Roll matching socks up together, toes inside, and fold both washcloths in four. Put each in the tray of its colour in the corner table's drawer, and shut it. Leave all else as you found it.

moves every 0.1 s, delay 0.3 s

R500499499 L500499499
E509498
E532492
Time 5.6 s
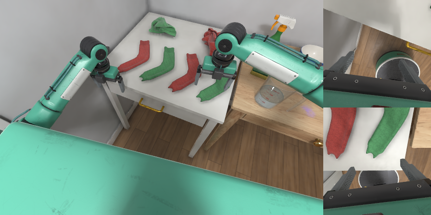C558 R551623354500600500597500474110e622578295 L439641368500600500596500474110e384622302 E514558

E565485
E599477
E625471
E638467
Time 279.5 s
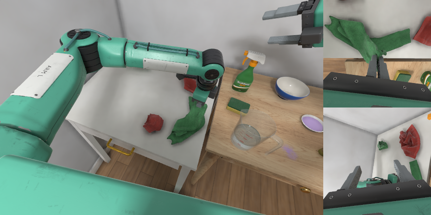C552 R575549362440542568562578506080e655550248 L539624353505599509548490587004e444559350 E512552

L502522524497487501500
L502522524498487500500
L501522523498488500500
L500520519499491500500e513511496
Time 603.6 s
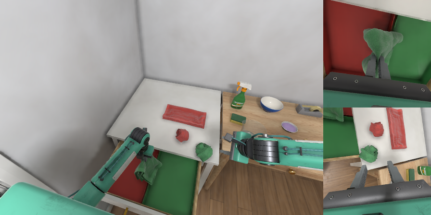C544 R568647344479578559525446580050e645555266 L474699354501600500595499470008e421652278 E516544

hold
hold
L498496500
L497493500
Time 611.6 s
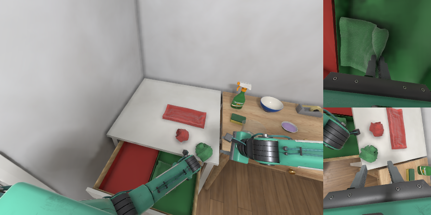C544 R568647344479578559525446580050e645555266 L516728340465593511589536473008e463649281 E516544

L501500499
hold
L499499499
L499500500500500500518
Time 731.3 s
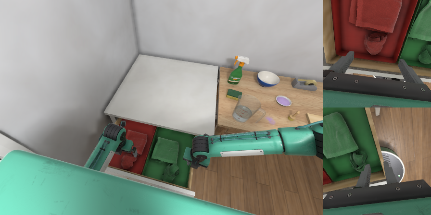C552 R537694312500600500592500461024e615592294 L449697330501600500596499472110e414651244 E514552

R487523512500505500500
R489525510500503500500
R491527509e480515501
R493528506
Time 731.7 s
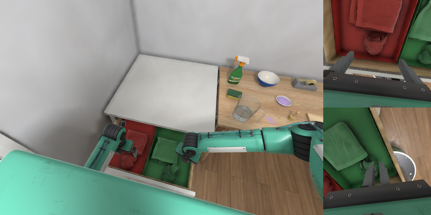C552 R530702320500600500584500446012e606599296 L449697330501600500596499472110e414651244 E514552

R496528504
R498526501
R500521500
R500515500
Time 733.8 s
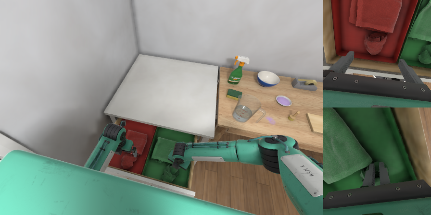C552 R522726319500600500583500444012e591614293 L449697330501600500596499472110e415651244 E514552

R498500495
hold
hold
R500499499
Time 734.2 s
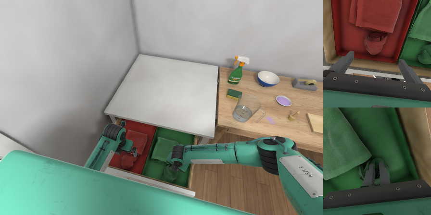C552 R519726316500600500583500445012e590616293 L449697330501600500596499472110e415651244 E514552

hold
R500499500
R502498502
R505496506500501501500
R508493510
R510489511e506489506
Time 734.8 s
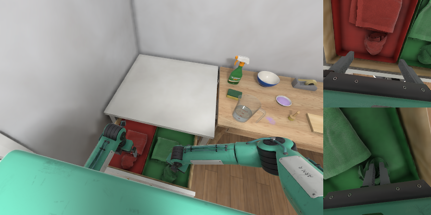C552 R519726316500600500583500445012e590616293 L449697330501600500596499472110e415651244 E514552

R509481509
R508475506
R506471503
R506470501
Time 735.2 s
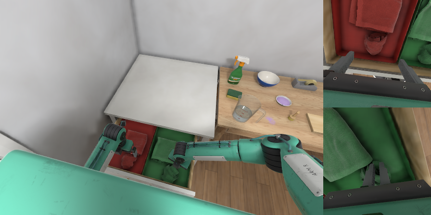C552 R523723320499600500583501444012e592613294 L449697330501600500596499472110e414651244 E514552

R506470501e513481507
R507471500
R511474495499500500500
R516477490
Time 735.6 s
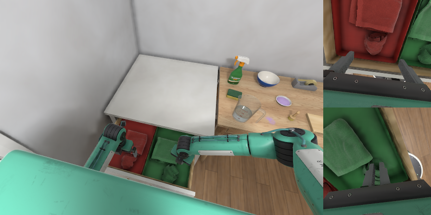C552 R525711322499600500583501444012e599607296 L449697330501600500596499472110e414651244 E514552

R519479488
R520480487
R520481487e522484494
R520481488
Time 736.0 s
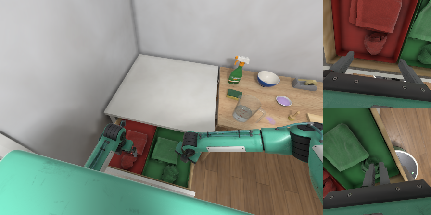C552 R531700319499600500583501444012e607599296 L449697330501600500596499472110e415651244 E514552

R520481487
R519481487
R517483488
R514486491
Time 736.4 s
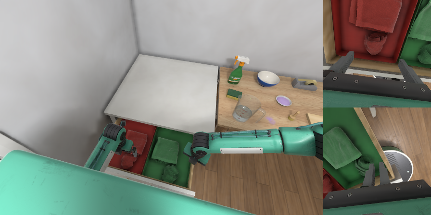C552 R539692314499600500583501444012e616593293 L449697330501600500596499472110e414651244 E514552

R511490493
R507493495
R504496497
hold
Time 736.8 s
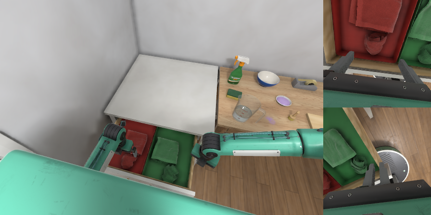C552 R546686310499600500583501444012e625588288 L449697330501600500596499472110e414651244 E514552

R500499499
hold
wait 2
L501499498501498500460
L501499496501495499460
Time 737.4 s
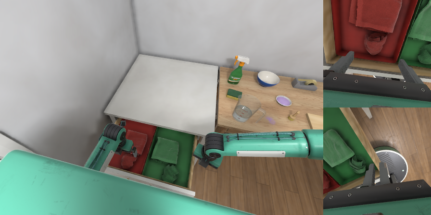C552 R547684309499600500583500444012e627586286 L449697330501600500596499472110e414651244 E514552

L502498494501493498460
L502497492502491497460
L503497491503488496463
L504497489503486495500
L504497488502485495500
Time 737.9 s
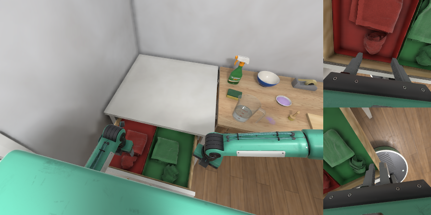C552 R547684309499600500583500444012e627586286 L449697329502600501598498478069e416651242 E514552

L503497489502485495500
L503497490503485495500
L504498489503485495500
L504497489503485495500
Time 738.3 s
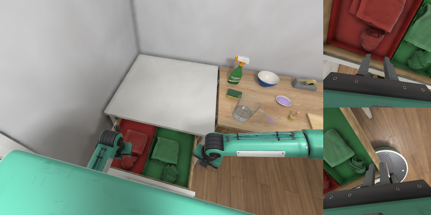C552 R547684309499600500583500444012e627586287 L451696325508600506600492497032e421650233 E514552

L504497489503485496500
L503497489503485496500
L503497489503485495500
L503497489503485495500
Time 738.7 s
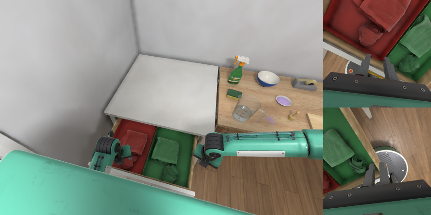C552 R547684309499600500583500444012e627586287 L452695320514598512597484519032e428649223 E514552

L503497489503485495500
L503497489503485495500
L502497489503485495500e512489479
L503498487504486495500e501487477
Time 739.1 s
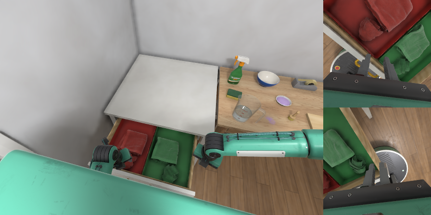C552 R547684309499600500583500444012e627586287 L454694316517597520589476539032e436645213 E514552

L503500485505486494500e494484474
L503501483505486493500e492482471
L502501482506487493500e491480471
L503501481507487493500e493478470
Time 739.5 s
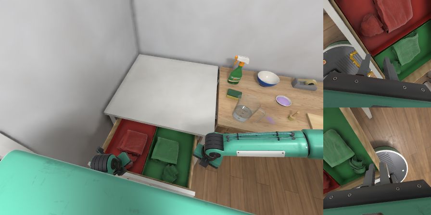C552 R547684309499600500583500444012e626586287 L455693311519594528577468556032e440640203 E514552

L503501481507487493500e501476471
L503501482506487493500e503476473
L502501481506487493500e499476476
L502502481506487493500e496476477
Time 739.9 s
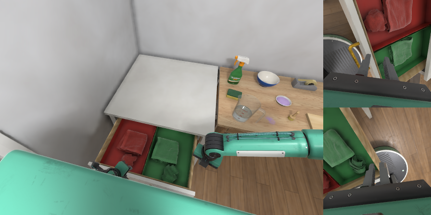C552 R547684309499600500583500444012e627586287 L456693304521589540561456566032e437632190 E514552

L502502481507487493500e498476478
L502502481507487494500e505477480
L501505481507488494500e505479483
L502513481507490494500e497484488
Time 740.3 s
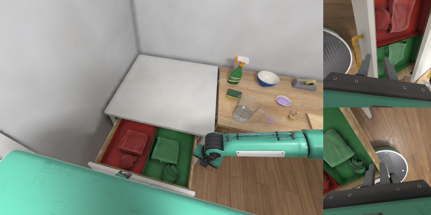C552 R547684309499600500583500444012e627587287 L457694296521583552542444572032e437621180 E514552

L502522483507493495500
L501530487507496496500
L501532491506498498500
L500529495504500499500
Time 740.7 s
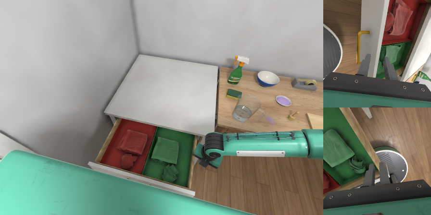C552 R547684309499600500583500444012e626586287 L458697289519575563524434571032e437613172 E514552

L500525498503500499500
L500519499502500499500
L500513499
hold
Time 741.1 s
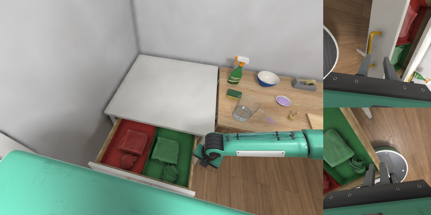C552 R547684309499600500583500444012e627586287 L459710285519569570519427566032e434615174 E514552

L499502500
hold
hold
L500501501500500500497
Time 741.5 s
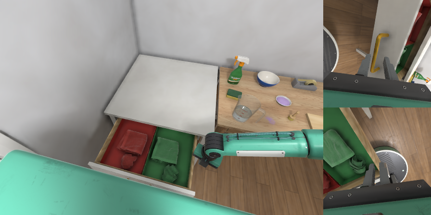C552 R547684309499600500583500444012e627586287 L459716284520567572518426565032e432618177 E514552

L501504504
L502507506
L502509508
L503511511
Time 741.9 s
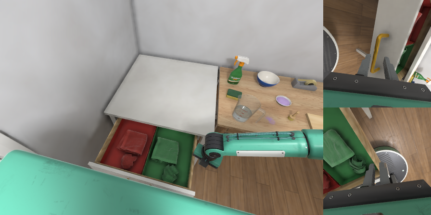C552 R547684309499600500583500444012e627586287 L459716285520567571518426565032e432619178 E514552

L503513512
L503512511
L502511509
L502508507
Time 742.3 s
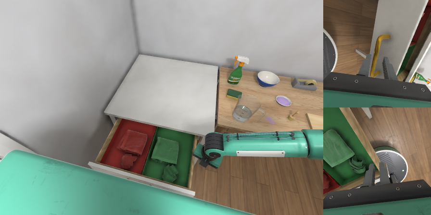C552 R547684309499600500583500444012e627586287 L460720289520567571518426565029e433623181 E514552

L501505505
hold
hold
hold
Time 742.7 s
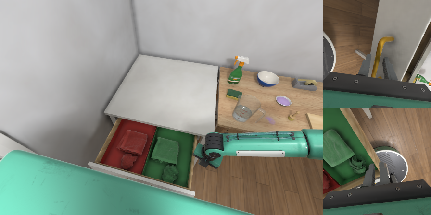C552 R547684309499600500583500444012e627586287 L461725293520567571518426565029e434627186 E514552

L500500499500500500471
hold
hold
hold
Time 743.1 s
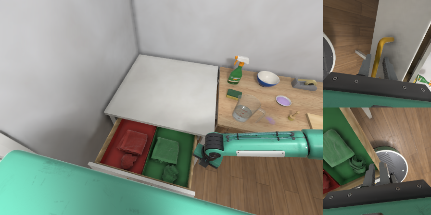C552 R547684309499600500583500444012e627586287 L461726294520567571518426565029e434628186 E514552

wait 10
L499499501
L500499502
L500499505
L501499508
L502499512501500499500
